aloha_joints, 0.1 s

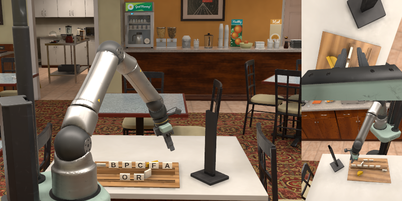R joints -44 42 -14 96 -10 31 53, 569 289 140, 31 -9 -95, -19 -98 3, 27. Torso joints 578. Base. Camera -280 -1152 729, 45 87 -22, 89 -46 -1
[-0.768, 0.736, -0.245, 1.669, -0.175, 0.542, 0.930, 0.24, 0.578, 0.000, 0.000, 0.000]

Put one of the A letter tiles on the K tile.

[-0.850, 0.785, -0.316, 1.664, -0.140, 0.543, 1.102, 0.24, 0.578, 0.000, 0.000, 0.000]
